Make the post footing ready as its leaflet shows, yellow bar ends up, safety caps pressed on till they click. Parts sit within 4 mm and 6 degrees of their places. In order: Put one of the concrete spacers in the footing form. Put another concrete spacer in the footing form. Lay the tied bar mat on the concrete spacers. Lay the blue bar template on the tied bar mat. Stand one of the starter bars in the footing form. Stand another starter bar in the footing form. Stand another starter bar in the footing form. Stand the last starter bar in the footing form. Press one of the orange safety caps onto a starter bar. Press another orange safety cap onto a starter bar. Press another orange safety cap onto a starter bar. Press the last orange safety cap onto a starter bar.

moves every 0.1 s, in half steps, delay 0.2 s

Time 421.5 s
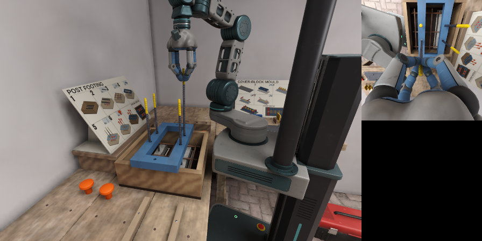C522 R502518410500600500446500584002t500489656i509500657m500510657r487500657e559475448

Rt499530478i458499460m498456458r547499453
Rt499530478i458499460m498456458r547499453
R500500500t499530478i458499460m498456458r547499453
Rt499530478i458499460m498456458r547499453
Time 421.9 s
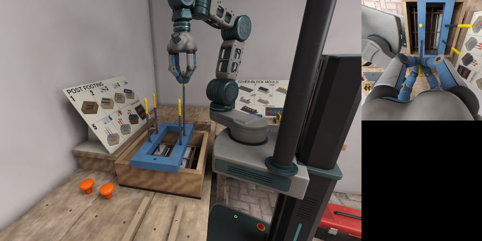C522 R502520410500600500446500584002t500489656i509500657m500510657r487500657e560475448

Rt499530478i458499460m498456458r547499453
Rt499530478i458499460m498456458r547499453
R500504500t499526482i461499467m498460465r544499459
R499520496t499522486i468498475m497466473r538499468
R498536493t499516491i475498483m497473481r532498476
R498546491t499511495i483498490m497481488r525498483
R498550493t499508496i488498493m497486491r520498486
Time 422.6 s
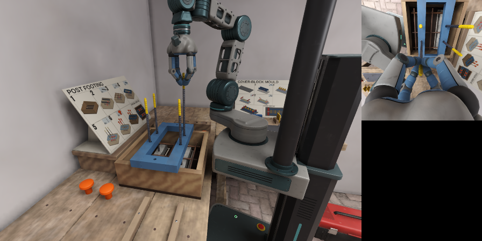C522 R502524409500600500446500584002t500488656i509500657m500510657r487500657e560475449

R499552496t499507497i490498495m497488494r518498489
R500550500t499506497i492498495m497490494r516499490
R502546501t499505498i493498496m497491495r514499492
R501538502i494498497m497491496r513499493
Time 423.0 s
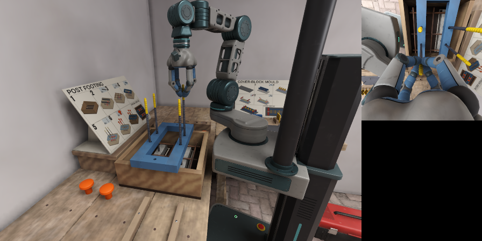C522 R502536408500600500446500584004t500487657i510500657m500511657r487500657e560475449

R502528501i494498497m497492496r512499494
R500518500t500505498i494498497m497493496r511499494
R500508500i495498497m497493496r511499494
Ri495498497m497493496r511499494
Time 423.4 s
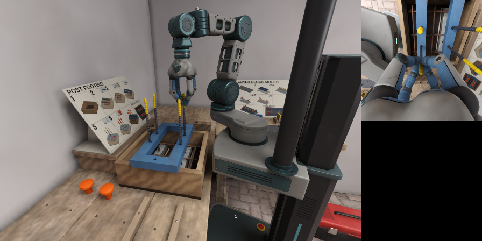C522 R502541408500600500446500584005t500487657i511500658m500511658r486500657e561475449

Rt500504498i495498498m497493497
Ri495498498m497493497r510499495
Ri496498498m498494497r509499495
Rt500502499i498499499m499498499r504500498
Rt500499500i501500500m500501500r499500500
Rt500497500i503500500m500503500r497500500
R500502500t500495500i505500500m500505500r496500500
Rt500491500i509500500m500510500r491500500
Rt500494500m500508500r495500500
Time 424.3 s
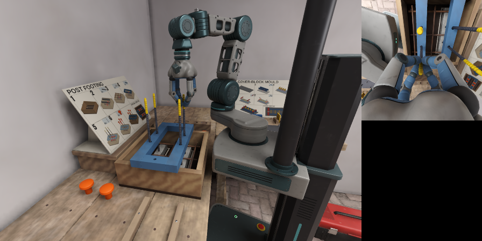C522 R502542408500600500446500584011t500484658i514500658m500514658r483500657e561475449

hold
hold
hold
hold
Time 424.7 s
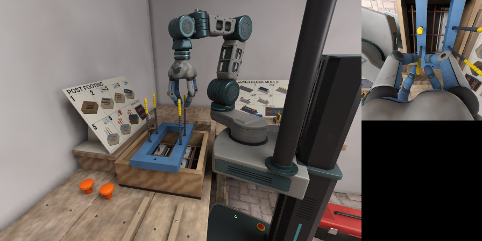C522 R502542408500600500446500584025t500478658i521500658m500522658r478500658e561475449

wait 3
R500480500
R500462500
R500450500
R500450500
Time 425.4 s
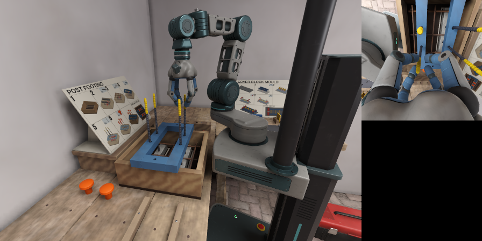C522 R502539408500600500446500584025t500478658i521500658m500522658r478500658e561475450

R500456500
R500466500
R500482500
hold
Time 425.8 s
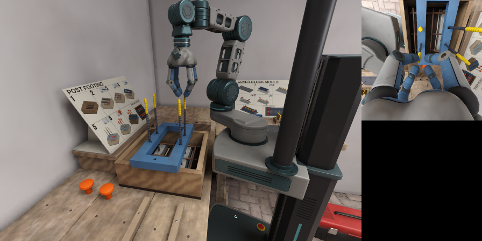C522 R502530409500600500446500584025t500478658i521500658m500522658r478500658e560475449

hold
R500500500
hold
B500500499
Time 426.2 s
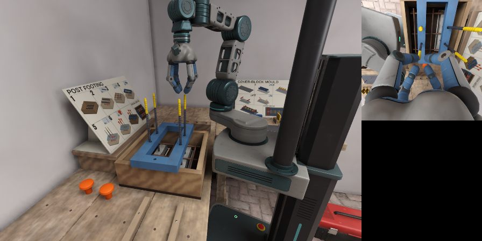C522 R502528409500600500446500584025t500478658i521500658m500522658r478500658e560475449

B499500495
B499500490
B499500487
B499500490
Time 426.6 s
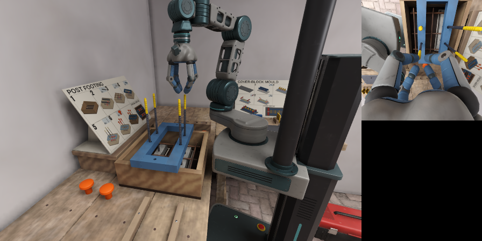C522 R502528410500600500448500585025t500478658i521500658m500522658r478500658e561475449

hold
B501500507
B501500514
B501500513
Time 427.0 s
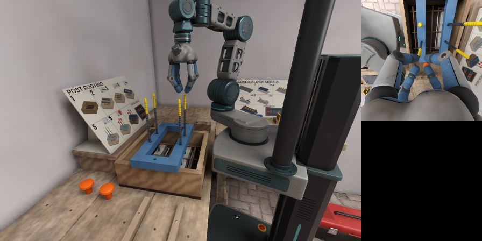C522 R502528410500600500448500585025t500478658i521500658m500522658r478500658e561475450

hold
hold
hold
hold
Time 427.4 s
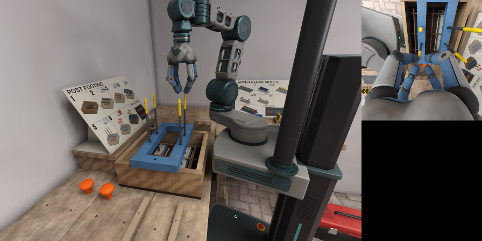C522 R502528408500600500446500584025t500478658i521500658m500522658r478500658e560475449

hold
hold
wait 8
R500484500499500502500
R500468500496500505500
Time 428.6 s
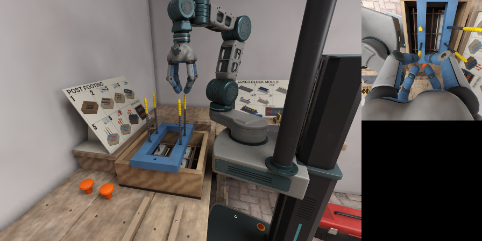C522 R502528408500600500446500584025t500478658i521500658m500522658r478500658e560475449

R498462499493500510500
R497464497489500516500
R493466494486500519500
R488468490483500522500
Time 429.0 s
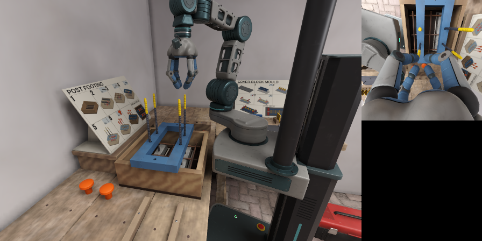C522 R501522408495600496446500584025t500478658i521500658m500522658r478500658e563476451

R484472489483500524500
R482478489482500526500
R481484486480500527500
R480488484479500529500
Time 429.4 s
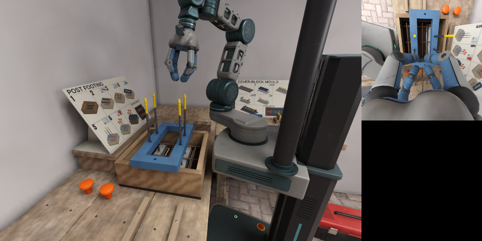C522 R498516406479596485446501584025t500478658i521500658m500522658r478500658e568478455

R478492483479500529500e524528538
R477496485480500527500e518536538
R479500486482500526500e514536537
R479502486483500524500e513534533
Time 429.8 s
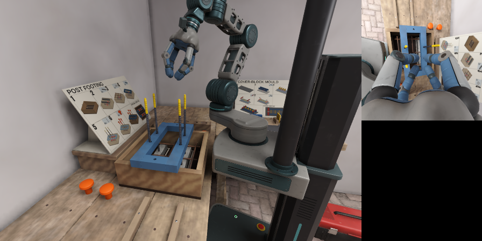C522 R493513402457585470446503584025t500478658i521500658m500522658r478500658e573484462

R484502489486500521500e515528527
R486500492487500517500e511524520
R490502493492500512500
R493500494495498509500
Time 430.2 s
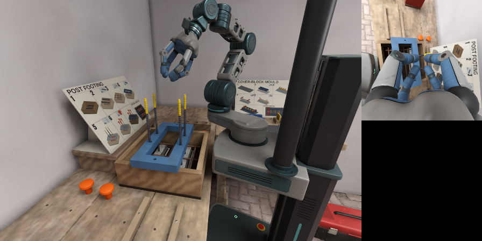C522 R489513399446575462445503584025t500478658i522500658m500522658r478500658e575490468

R498500499496500505500
R498500499498500501500
hold
hold
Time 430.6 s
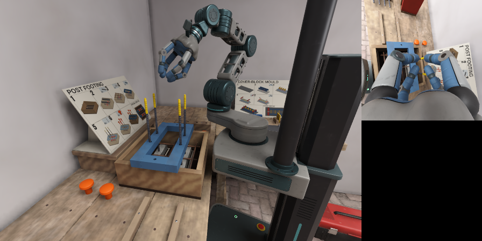C522 R487513398442570459445504583025t500478658i521500658m500522658r478500658e576492469

hold
hold
hold
B497500496
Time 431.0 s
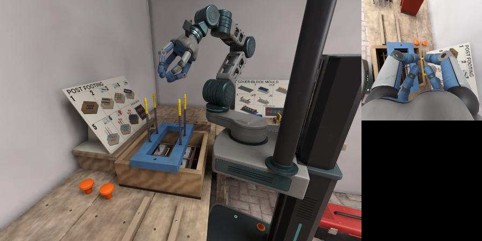C522 R487513398442571459445504583025t500478658i522500658m500522658r478500658e576492469

B491500488
B485500479
B479501470
B473501462
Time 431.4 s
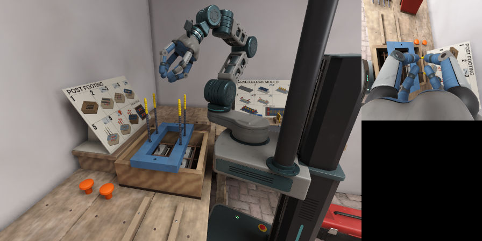C522 R491513399441571461447504585025t500478658i521500658m500522658r478500658e581492468

B468501456
B463502450
R500500500 B458502442
B454503437
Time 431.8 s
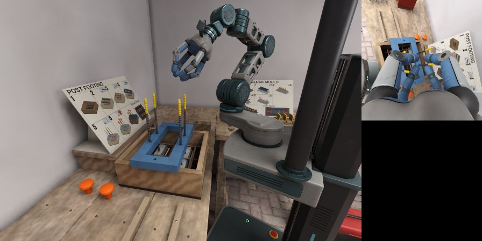C522 R503513405437571469459504591025t500478658i522500658m500522658r478500658e602492460

R502500501 B450503433
B447504428
B444504425
B442504422
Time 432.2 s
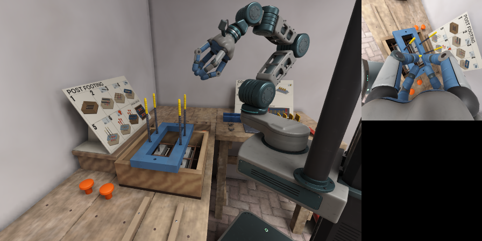C522 R524513409431571482479504598025t500478658i522500658m500522658r478500658e632493444

B441505421
B440505419
B440505420
B441505422
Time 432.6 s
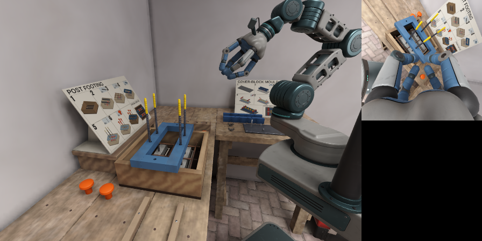C522 R550513408429571500503504600025t500478658i521500658m500522658r478500658e663493416

B442505422
B443504425
B446504428
B449504431
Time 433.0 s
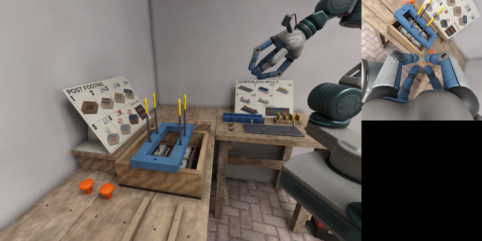C522 R575513401431571517527504596025t500478658i521500658m500522658r478500658e686493381

B453504436
B457503443
B461503450
R498500501 B466502456
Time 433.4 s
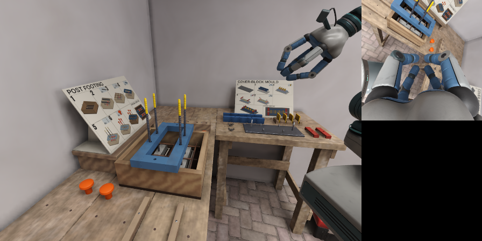C522 R593513391436571531546504589025t500478658i521500658m500522658r478500658e698493349

B472502463
B477502471
B483501479
B489501488
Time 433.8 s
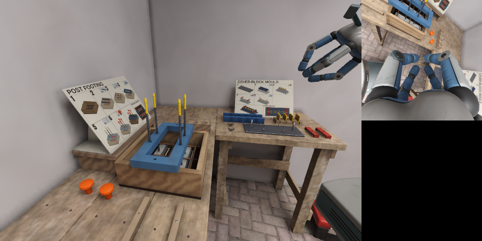C522 R603513383440571538557504582025t500478658i521500658m500522658r478500658e702493328

R498500501 B495501494
B496501503
B491501515
B482501531
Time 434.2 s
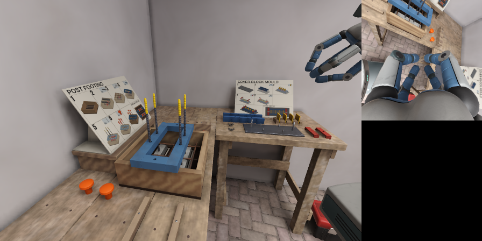C522 R604513380441571539558504581025t500478658i521500658m500522658r478500658e702492322

B475500548
R499500498 B468499564
R498500499 B463498575
B460497581
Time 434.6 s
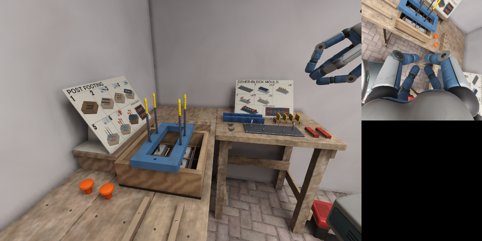C522 R592513362436571531547504588025t500478658i521500658m500522658r478500658e697492319

B458496584
B457496583
R500500500 B459496578
B462496571
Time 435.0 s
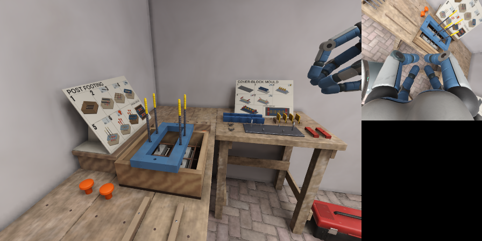C522 R576513331431571516526503597025t500478658i521500658m500522658r478500658e689491313

B467497561
B473497548
R501500502 B480498535
B488498520
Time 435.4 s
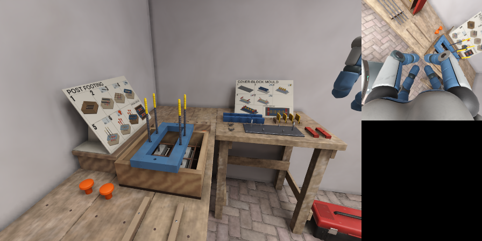C522 R569513309429571505510503599025t500478658i521500658m500522658r478500658e683491307

B497499507
R501500504 B507499507
B516499518
R498502501 B525499533
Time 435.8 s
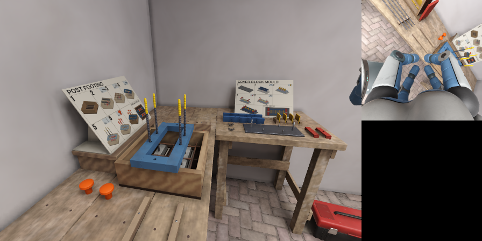C522 R568513304429571502506503600025t500478658i521500658m500522658r478500658e681492308

B533500547
B541501558
B547502566
R496500499 B552502572
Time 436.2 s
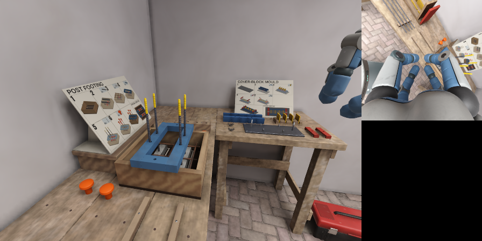C522 R555513307429571493494503600025t500478658i521500658m500522658r478500658e667492324

R499500498 B555503577
B558504581
B558504581
B557504578
